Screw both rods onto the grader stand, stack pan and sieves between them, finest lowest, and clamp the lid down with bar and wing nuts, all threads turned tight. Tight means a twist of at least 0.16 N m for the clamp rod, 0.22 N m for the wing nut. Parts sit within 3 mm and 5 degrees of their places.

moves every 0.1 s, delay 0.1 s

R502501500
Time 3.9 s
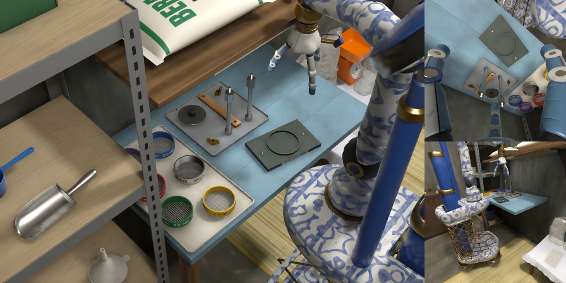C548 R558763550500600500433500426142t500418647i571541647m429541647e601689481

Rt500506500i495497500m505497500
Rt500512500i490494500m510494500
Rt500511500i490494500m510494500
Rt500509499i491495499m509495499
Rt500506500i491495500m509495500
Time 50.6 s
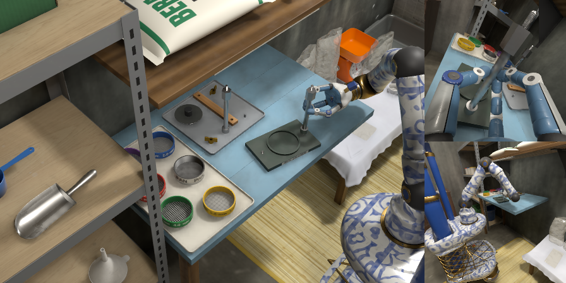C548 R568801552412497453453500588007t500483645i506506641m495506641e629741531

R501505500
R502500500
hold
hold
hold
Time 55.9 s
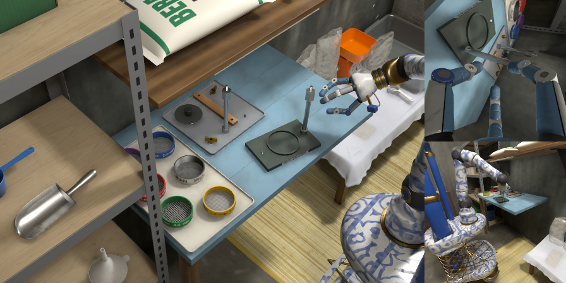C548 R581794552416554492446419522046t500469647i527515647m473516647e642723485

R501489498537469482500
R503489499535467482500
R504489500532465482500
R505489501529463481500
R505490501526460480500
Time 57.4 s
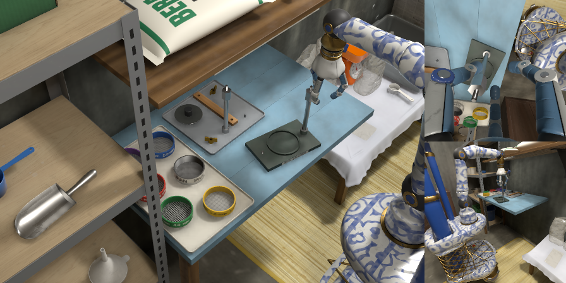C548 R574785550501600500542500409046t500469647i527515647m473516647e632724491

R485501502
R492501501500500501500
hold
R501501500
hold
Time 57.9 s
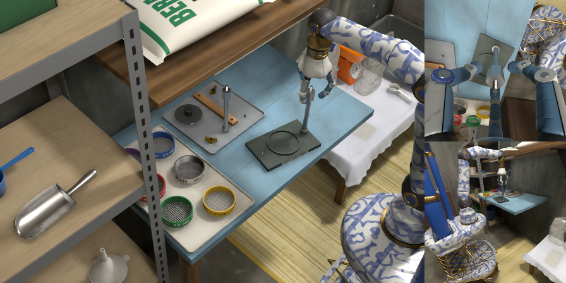C548 R568785550500600501542500409046t500469647i527515647m473516647e629724494

Rt500501500i499500500m501500500
Rt500507500i494497500m506497500
R503500500t500512500i490494500m511494500
R504500500500502500500t500513500i489494500m511494500
R503501500500504500500t500512500i489493500m511493500
R502501500500511500500t500504498i496497498m505497498
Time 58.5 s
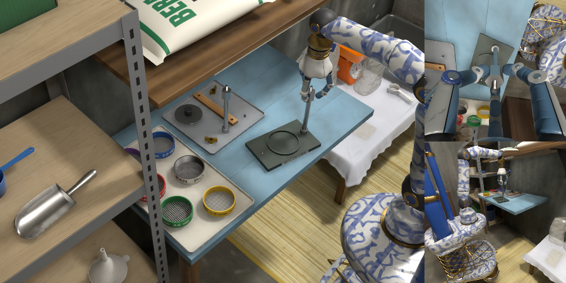C548 R568785550500600501539501408022t500481648i516509647m483510648e630724493

R502501500499520500500t500508495i491495494m511494493
R502502500499534501500t500514491i484492489m517489488
R502501500500548501500t500511495i489495494m511492493
R502500500500555501500i489494494m511491493
R502500500499558500500t500512494i487493493m513490492
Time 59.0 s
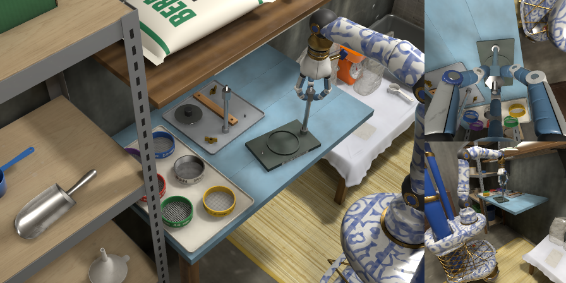C548 R568786550500600501473500404020t500482646i515508645m484510646e630724493

R502500501499558500500t500514494i485492492m515489491
R502500501500558501500t500514493i484492491m516488490
R502500500500558501500
R502500500500559501500m516487490
R502500501499558501500
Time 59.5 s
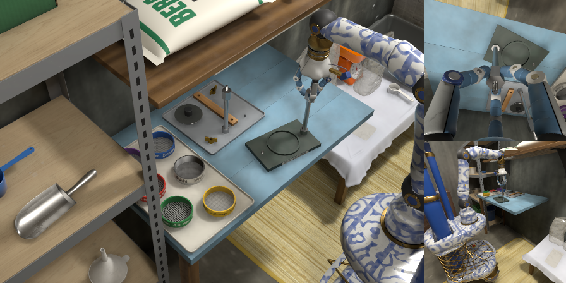C548 R568786550500600501403500477019t500483646i515509645m484511646e629724493

R503500501499558501500
R502500501499558500500
R503500501500558500500
R503500501500559501500
R503500501500559501500
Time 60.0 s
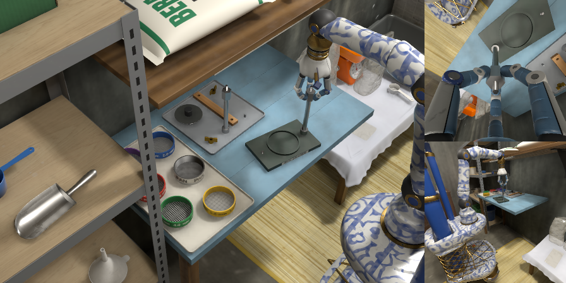C548 R568786550500600500431500573019t500483646i515509646m485511646e629724493

R503500501500559501500m515486490
R503500501500558500500
R503500501500558501500
R503500501500558501500
R504500500499559501500
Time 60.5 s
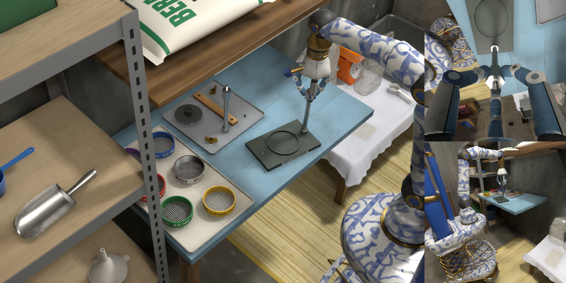C548 R568786550500600501530500595019t500482646i516508646m485510646e629724492

R503500500499558501500
R503500500500558500500
R503500500500558500500
R503500500500559501500i483494491m514486490
R503500500500559501500
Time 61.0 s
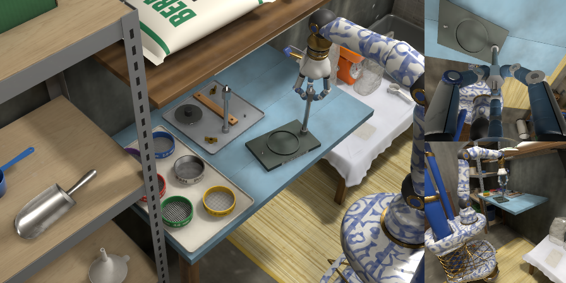C548 R568786550500600500598500521019t500482646i515508645m485509646e628724492

R503500500499559500500
R503500500499558500500
R502500500500544500500
R502500499500521500500i485493492
hold
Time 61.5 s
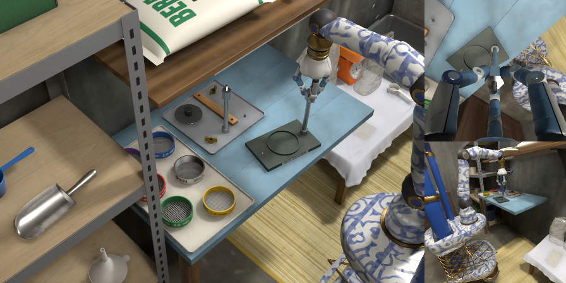C548 R568786550500600500583500444019t500482646i514509645m483508646e628724492

Rt500512494i488494494m513489492
R502500500t500513494i487494493m514489491
R502500500500499500500t500507497i494497497m507495496
R502500500500498500500t500501500i499500500m501500500
R502500500500494500500t500499500i501501500m499500500
R502500500500490500500t500499500i501501500m499501500
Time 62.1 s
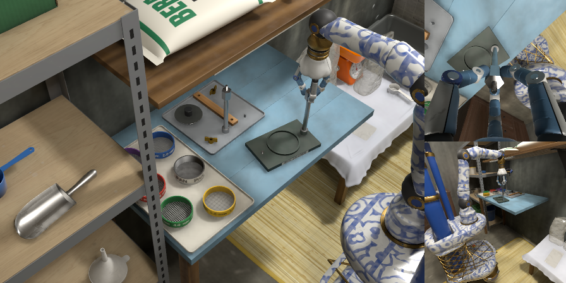C548 R568786550500600500583500444022t500480647i515509646m482509646e628724492

R502501500500479500500t500498499i502501499m499501499
R502501500500467500500t500497500i503501500m498502500
R502501500500456500500t500492500i508504501m493505500
R501500500500448500500t500491500m493505500
R502500500501444500500t500494500i506503501m495504500
